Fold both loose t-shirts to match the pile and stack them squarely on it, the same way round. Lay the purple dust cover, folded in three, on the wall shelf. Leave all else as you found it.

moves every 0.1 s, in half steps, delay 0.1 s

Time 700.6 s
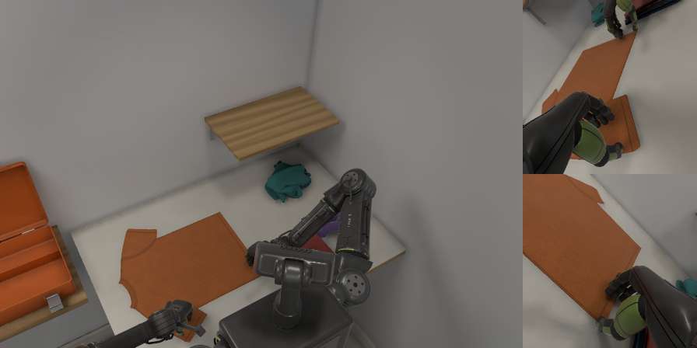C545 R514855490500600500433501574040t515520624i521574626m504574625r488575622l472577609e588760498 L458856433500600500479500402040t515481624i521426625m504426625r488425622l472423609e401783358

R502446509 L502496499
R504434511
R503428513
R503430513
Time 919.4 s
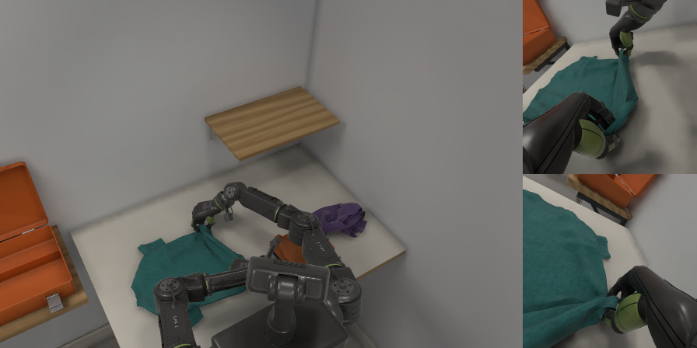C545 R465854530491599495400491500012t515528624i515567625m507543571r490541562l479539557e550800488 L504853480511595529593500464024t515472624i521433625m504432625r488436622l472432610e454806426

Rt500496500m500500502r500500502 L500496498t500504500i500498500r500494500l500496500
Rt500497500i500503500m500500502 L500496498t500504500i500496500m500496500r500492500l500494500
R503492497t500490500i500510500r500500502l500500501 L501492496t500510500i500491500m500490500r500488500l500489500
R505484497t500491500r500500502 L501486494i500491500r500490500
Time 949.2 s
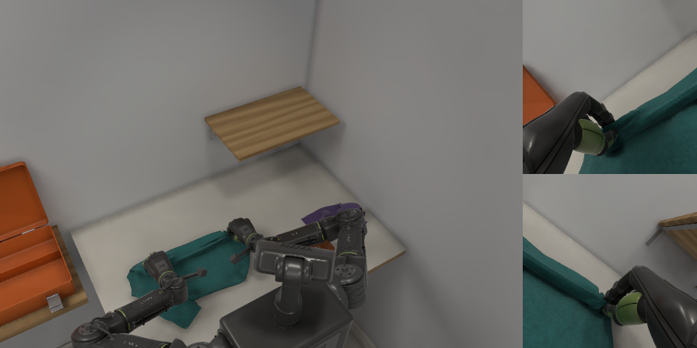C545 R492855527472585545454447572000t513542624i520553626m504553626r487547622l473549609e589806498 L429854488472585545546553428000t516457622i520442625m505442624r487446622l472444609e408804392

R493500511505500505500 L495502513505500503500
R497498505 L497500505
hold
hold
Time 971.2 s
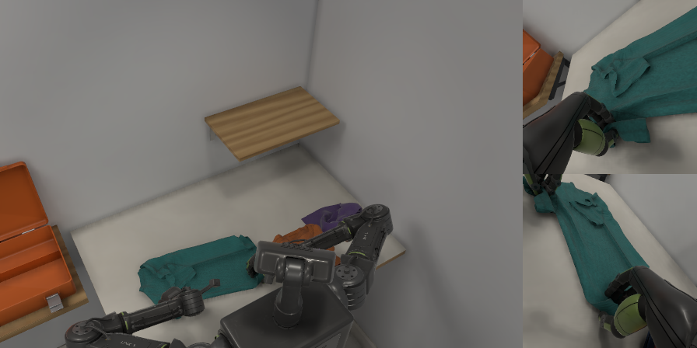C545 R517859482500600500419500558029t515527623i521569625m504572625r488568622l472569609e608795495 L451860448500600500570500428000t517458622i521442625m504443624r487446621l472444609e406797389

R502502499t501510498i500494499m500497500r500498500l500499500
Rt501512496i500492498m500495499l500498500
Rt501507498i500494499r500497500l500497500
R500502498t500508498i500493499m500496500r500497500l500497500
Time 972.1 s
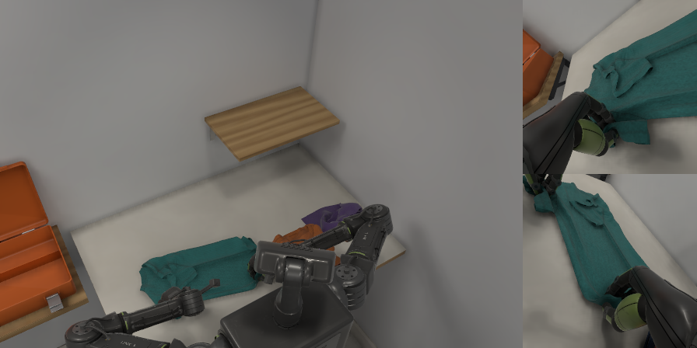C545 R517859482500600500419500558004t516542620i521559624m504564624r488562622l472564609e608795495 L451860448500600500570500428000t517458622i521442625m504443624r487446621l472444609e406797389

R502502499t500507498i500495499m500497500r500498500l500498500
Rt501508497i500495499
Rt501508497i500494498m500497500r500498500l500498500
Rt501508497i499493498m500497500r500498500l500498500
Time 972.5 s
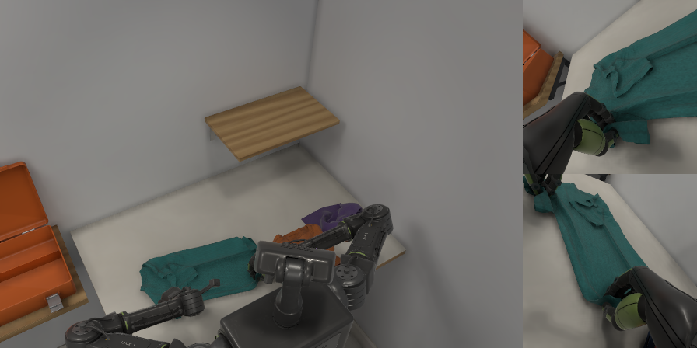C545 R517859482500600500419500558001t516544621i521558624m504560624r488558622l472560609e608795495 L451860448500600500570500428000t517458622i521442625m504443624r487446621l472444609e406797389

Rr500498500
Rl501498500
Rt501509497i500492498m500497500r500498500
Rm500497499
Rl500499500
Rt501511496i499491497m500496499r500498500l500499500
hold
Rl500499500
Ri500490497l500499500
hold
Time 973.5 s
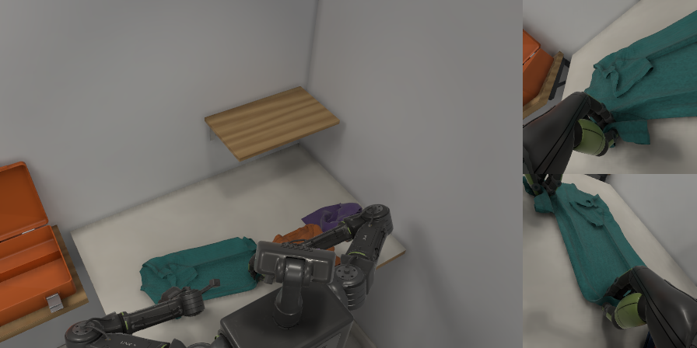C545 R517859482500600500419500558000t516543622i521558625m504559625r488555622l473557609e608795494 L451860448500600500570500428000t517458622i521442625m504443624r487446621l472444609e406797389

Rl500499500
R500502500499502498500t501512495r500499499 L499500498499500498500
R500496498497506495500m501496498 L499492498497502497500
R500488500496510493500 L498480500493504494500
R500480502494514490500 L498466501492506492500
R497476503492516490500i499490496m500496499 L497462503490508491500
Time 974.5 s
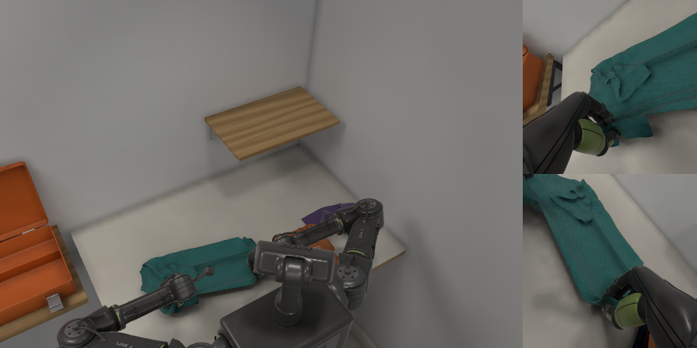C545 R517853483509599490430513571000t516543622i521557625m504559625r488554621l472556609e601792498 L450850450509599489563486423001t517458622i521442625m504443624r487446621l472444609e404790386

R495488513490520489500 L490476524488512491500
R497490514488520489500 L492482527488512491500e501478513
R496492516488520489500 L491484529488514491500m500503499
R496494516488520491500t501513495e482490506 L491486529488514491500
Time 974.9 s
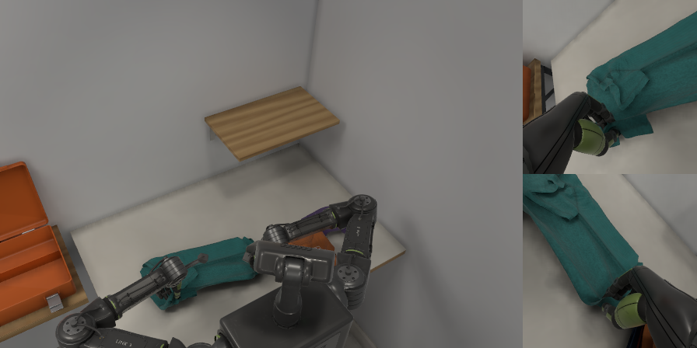C545 R516850486515596478445527579000t516543622i521557625m504559625r488553621l472555609e595790500 L448845456515596477553473420000t517458622i521442625m504443624r487446621l472444609e404784389

R494494515487518493500e483490504 L489490530488514491500
R494498515487520493500m500495498e485494505 L489496530487514493500m501503499
R496502516487520493500i499490497 L491500531485514494500
R496502516485520492500 L491502531485514494500t500487495
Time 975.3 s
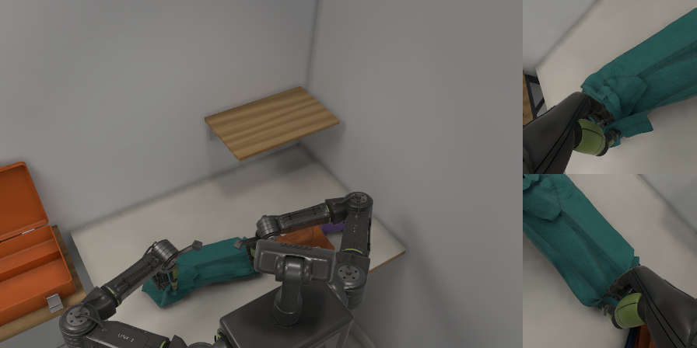C545 R515849489516593467457537583000t516543622i521557625m504559625r488553621l472555609e592789501 L446844461518593467543463418000t517458622i521442625m504443624r487446621l472444609e406783393

R496502516485520492500 L490506533487514495500
R498508516487520495500t502514494i500489496r500499500 L491512531487512495500
R496508516487518495500l500499500 L491514531487512495500i499510497m500504499r500501500
R497510514487518495500 L491516529489514495500
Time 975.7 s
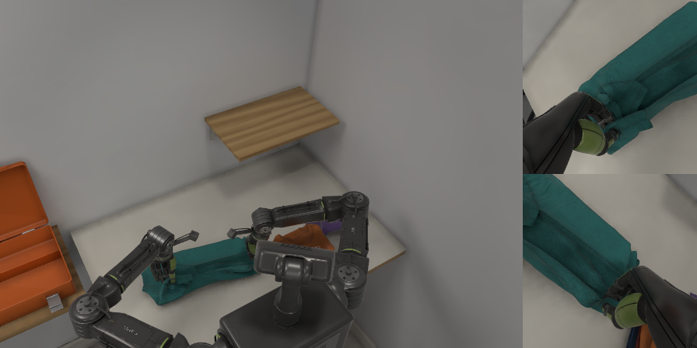C545 R514851493515587453474549583000t515543622i521557625m504559625r488553621l472555609e589790502 L444846469518587454532451419000t517458622i521442625m504443624r487446621l472444609e410785403

R497512514488520497500 L489520528491514496500l500501500
R497512512492518498500 L491522522490512498500i500511496
R496510507494512499500 L494518517492510498500t500486494
R497506503496508499500 L498512510496506499500
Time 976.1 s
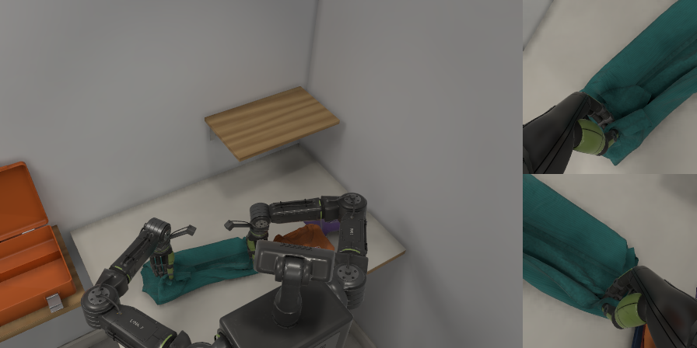C545 R513853495510583445485556582000t515543622i521557625m504559625r488552621l472554609e588791502 L442850474516583446523444421000t517458622i521442625m504444625r487447621l472445609e414787409

R500500500498504500500
R500498498 Lm500504498
hold
Lr500501500
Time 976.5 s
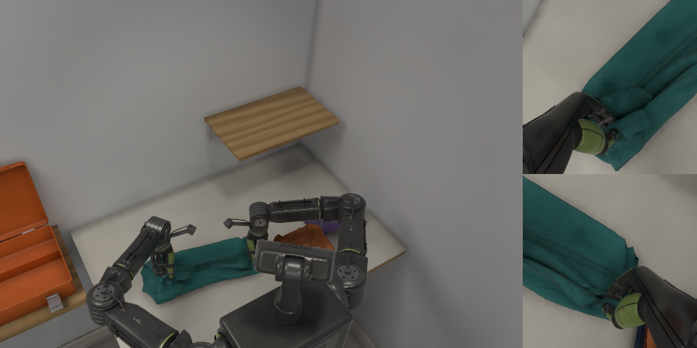C545 R513854496509582443488558581000t515543622i521557625m504559625r488552621l472554609e588792502 L442851476515582444521442421000t517458622i521442625m504444624r487447621l472445609e415788411

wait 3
L500498498500502500500
hold
R500498498504498501500t501510496i499493497m500497498r500502501l500502500 L498498500504500501500t500490496i499508497m500501499r500498500l500498500
R498496500512498503500t500498500i500500499m500501500r499507501l499507500 L498498501512498503500t499501500i500501499m500496500r500492501l500493500
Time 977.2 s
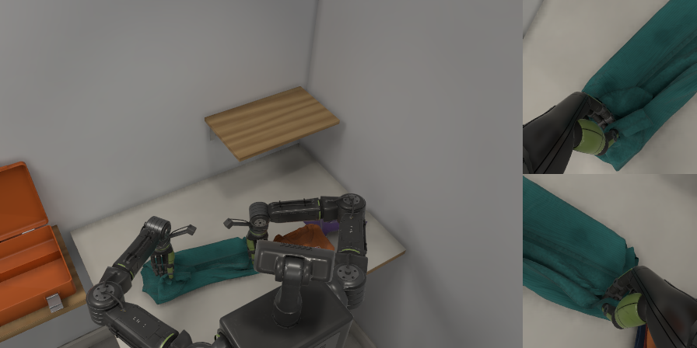C545 R513854496509582443488557581000t515542622i521557625m504559625r488552621l472554609e588792502 L442851476514582444520442421000t517458622i521442625m504444624r487448621l472445609e415788411

R498496501520498503500t500489501i500506500m500505500r500511500l500508500 L498496501519496505500t498511502i500495500m500492501r500492500l500490500
R498498501526496504500t500486502i500507500m500506500r500510500l500510500 L498496501525496508500t498513502i500494500m500493501r500492500
R498498501523496505500t500487502i500507501 L497498503525496508500t498512502i500493501m500495501r500493500l500494500
R498498501519496505500t500493501m500503501r500504500l500505500 L499498504519498505500t500506500i500496500l500496500
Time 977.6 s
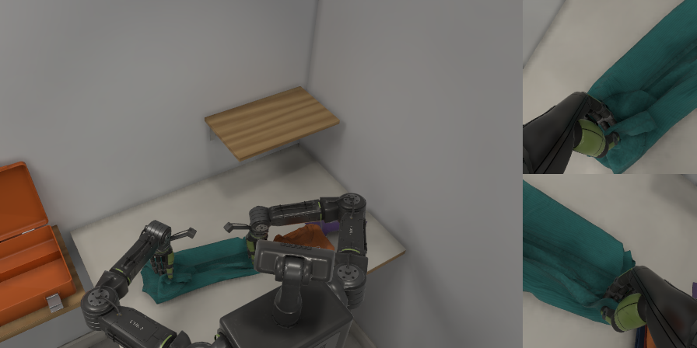C545 R512854497508589455485546588012t515534623i521561625m504562625r488562622l472562609e588792502 L441851477512589455524454415013t515466624i521439625m504437625r487440621l472436609e412788406

R498498500516496504500t500492500i500508500m500507500r500508500l500509500 L500498502516498504500t500508500i500492500m500492500r500490500l501491500
R498498500516498504500m500507500 L500500502516498504500m500493500
R497498503521498505500 L497502505521498507500
R495498505527494506500e496496501 L496500509527498508500l500498500e489504477
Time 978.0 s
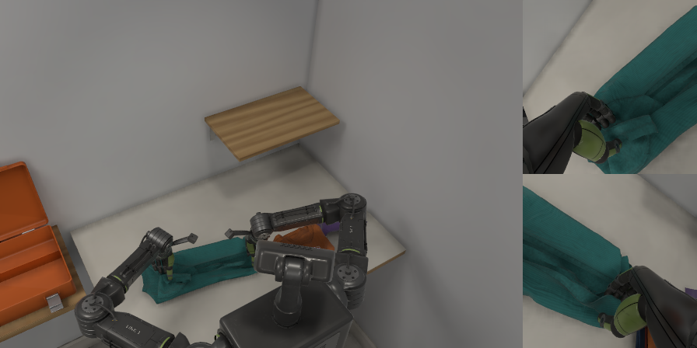C545 R512855498506594467482534592030t515524624i521569625m504569625r488570622l472572609e589792502 L440852478510594468527467410030t515475624i521430625m504430625r487430622l473428609e410789402

R494498507529494507500 L495498511529498509500e490504479
R493496511531494507500t500496500i500504500m500503500r500504500l500504500 L493500513531496509500t500503500i500497500m500497500r500497500l500497500e491510477
R493498513531494507500t500495500i500505500m500505500r500505500l501505500 L494500517531496509500t500505500i500495500m500495500r500495500l500495500e492514480
R491498514531494507500 L494498519531498509500
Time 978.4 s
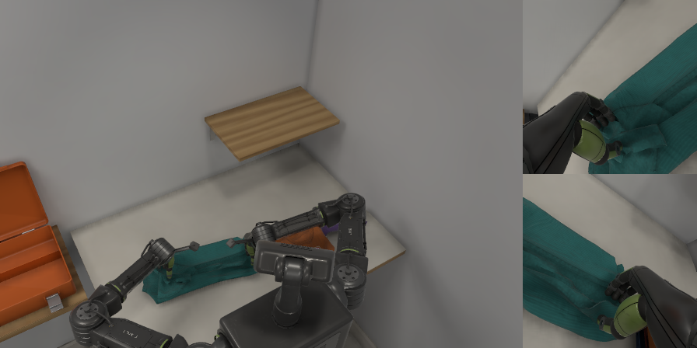C545 R510854502502600492476509597037t515521624i521573625m504573625r488573622l472576609e588792502 L438853483502600491531491405036t515478624i521427625m504427626r487427622l473425609e408791396

R490498516529492509500 L493498521529500509500
R491496521529490509500l500501500 L491496522529500509500
R494496519525492508500 L493496521525500508500
R493496513517494506500 L496494518519500505500
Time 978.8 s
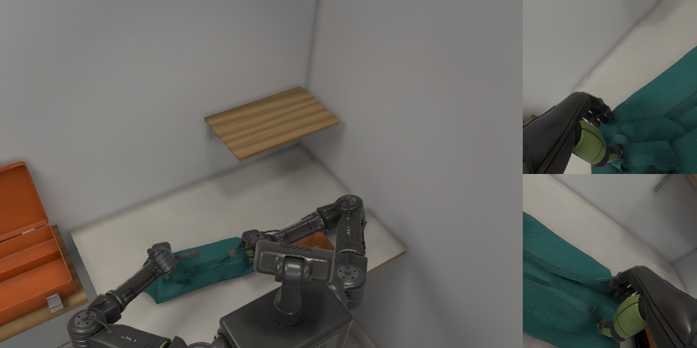C545 R508854506497599511471488595043t515518624i521576625m504576625r488577622l473579609e587794502 L436852488496599511531511406043t515482624i521424625m504424626r487423622l473421609e407794394

R492486506509496504500 L496484509512500503500
R492474498 L496474499
R489454493502500500500e488476506 L495456495
R488440489e484468507 L494444490
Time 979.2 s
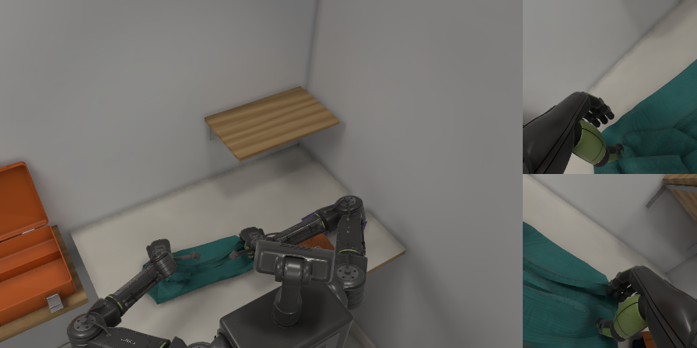C545 R506852508493598519469480593044t515518624i521576625m504576625r488577622l473579609e587794502 L435849491494598520531521407044t515482624i521424625m504424626r487423622l473421609e407795393

R488442491e483474504 L494446490
R490458491e485482503 L496460493
R495476495 L497478497
L498490500
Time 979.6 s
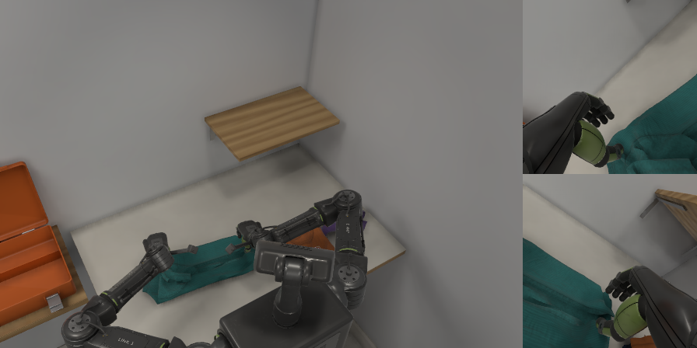C545 R503841507493598520469479593044t515518624i521576625m504576625r488577622l473579609e584788503 L434839489494598520531521407044t515482624i521424625m504424626r487423622l473421609e405790391

hold
hold
R496492491500492500500t500497500i500503500m500503500r500503500l500503500 L496496499498506501500t500503500i500498500m500497500r500497500l500497500
R490488481499484498500 L492496500498512501500t500504500i500497500
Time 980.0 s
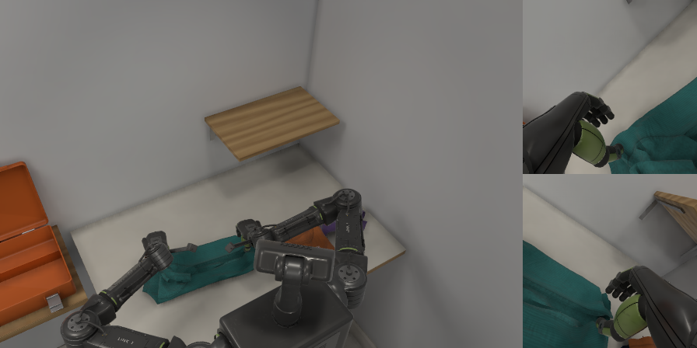C545 R503840507493598519469479593044t515518624i521576625m504576625r488577622l473579609e584788503 L434838489494598520531521407044t515482624i521424625m504424626r487423622l473421609e405789391

R482484471499476498500 L485496501498520500500
R474482463497470497500 L479496503496524499500
R470482460497466495500 L477494503496526501500
R468484462497466497500 L479494503496528501500
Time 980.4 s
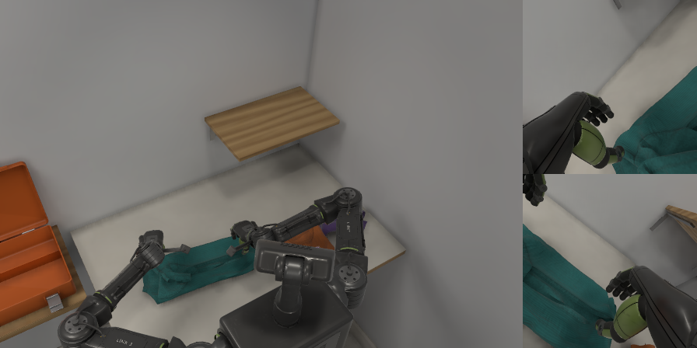C545 R499837501492598517453482586049t515515624i521579625m504579625r488579622l473582609e584786503 L431838490496598518518518403050t514486624i521421625m504421626r487420622l473419609e404787388

R464488461497466497500e483482504 L479494503496528501500
R462488460497466497500e479484503 L481494502496528501500e500480502
R462490462497468497500e477490503 L484496500496528501500e501484504
R459490464497468497500 L483494502496528501500
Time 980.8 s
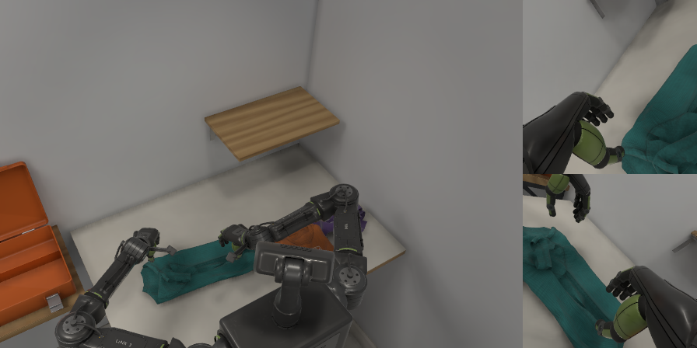C545 R490834492491599512430486570049t515515624i521579625m504579625r488579622l473582609e579782504 L425837491499599514494514401050t514486624i521421625m504421626r487420622l473419609e404783387

R458498461497466495500 L485502501494528501500
R454496461497466497500 L485496501496528501500
R453496462497466497500 L488496497496528501500
R451496464497466497500 L490498498495528503500
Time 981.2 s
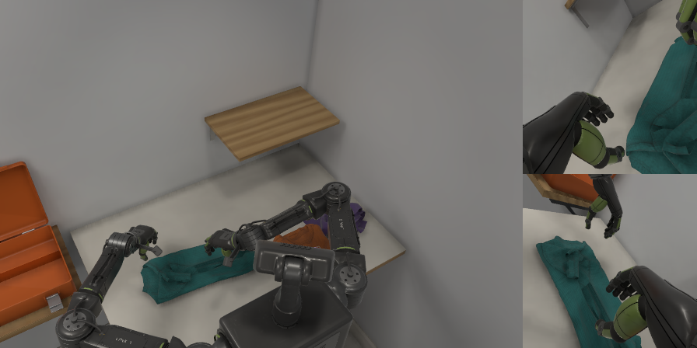C545 R481834484492599507416489553049t515515624i521579625m504579625r488579622l473582609e573782504 L422837491502599511477511403050t514486624i521421625m504421626r487420622l473419609e404784389

R449496464497466497500 L492498498495528503500
R447498463497466497500e454490495 L493500496496528501500e507508514
R445500465497468497500 L493500494496526501500
R443504464499470498500 L495502495497526503500
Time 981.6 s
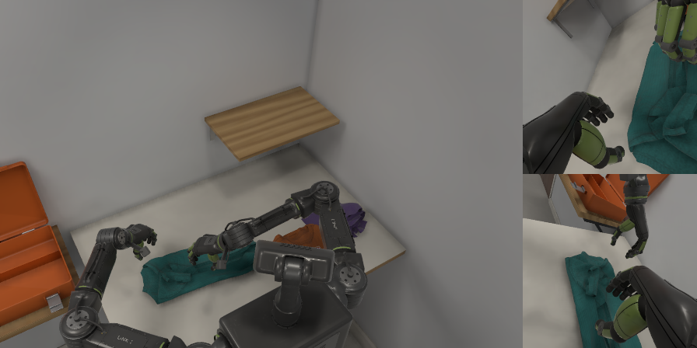C545 R468834476494600502404493527049t515515624i521579625m504579625r488579622l473582609e561780503 L420837491503600506455507411050t514486624i521421625m504421626r487420622l473419609e406786393

R439512463500470498500 L497508495497526503500
R437520463501468496500 L497514495495526503500
R432526464499468496500 L497516495495526503500
R428528465499470498500 L497520495497526503500
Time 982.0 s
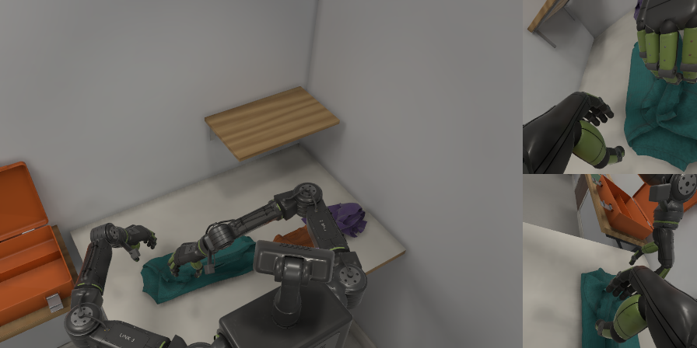C545 R454837468497600501400497503049t515515624i521579625m504579625r488579622l473582609e546782499 L419840490502600503438504422050t514486624i521421625m504421626r487420622l473419609e408789397

R426532464500470498500e420516465 L499524494497526503500
R426534464500470498500e421524459 L501524494497526503500
R439528471502476499500e439524463 L503518495497520503500
R457520480500482498500 L503514497498514501500
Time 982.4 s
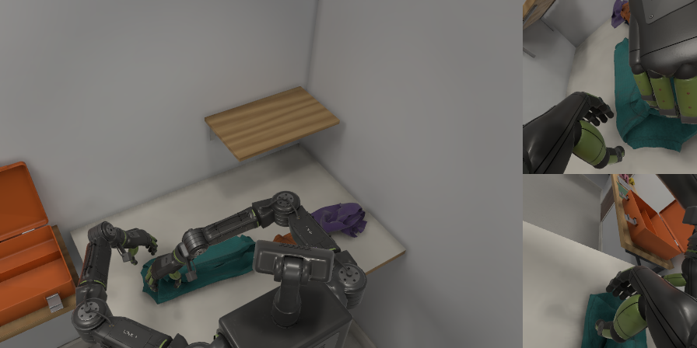C545 R437844460500600500402500481049t515515624i521579625m504579625r488579622l473582609e530786491 L418845488501600501424501435050t514486624i521421625m504421626r487420622l473419609e410791402

R482510490500490500500 L503506497498508501500
hold
R504498501 L504496499
hold
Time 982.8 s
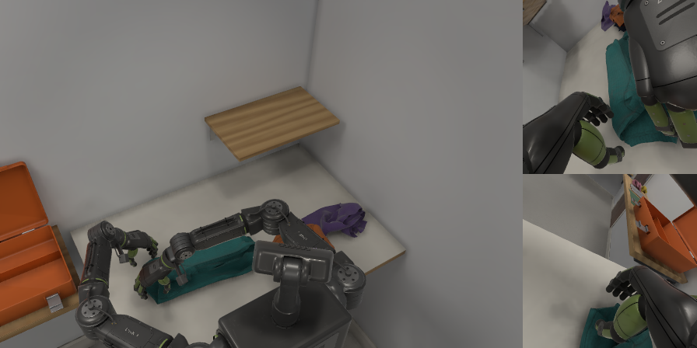C545 R433847458500600500403500475049t515515624i521579625m504579625r488579622l473582609e527788489 L418846488500600500421500439050t514486624i521421625m504421626r487420622l473419609e411792403

L502500499
R502502500 L502504499
R504508501500498500500 L502508500
R505514503502496500500 L504514501
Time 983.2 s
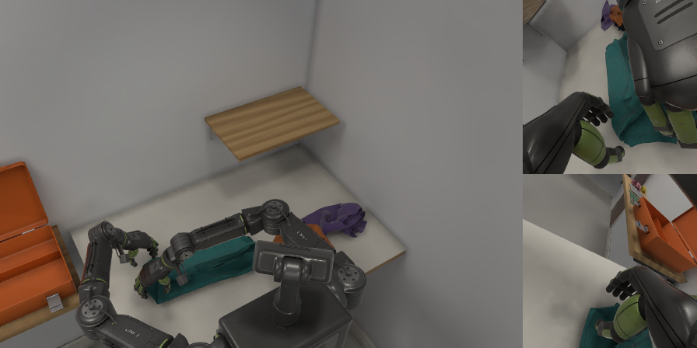C545 R433847458500600500403500475049t515515624i521579625m504579625r488579622l473582609e527788489 L418847488500600500421500439050t514486624i521421625m504421626r487420622l473419609e411792403

R507520506502496500500 L504518501
R507522506500496500500 L504520501
R507522506500496500500 L504522501
R505520505500496500500 L504522499
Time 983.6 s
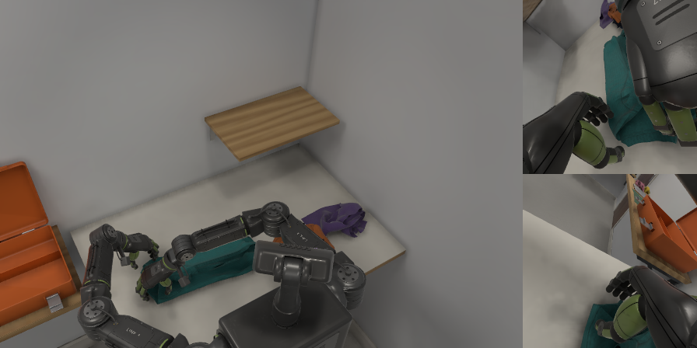C545 R434852460500600500404500472049t515515624i521579625m504579625r488579622l473582609e528792489 L418852488500600500421500439050t514486624i521421625m504421626r487420622l473419609e412795404

R505520503500496500500 L504520499502500500500
R506516501500496502500 L504516501
R505510503 L504510501
R504504501500498500500
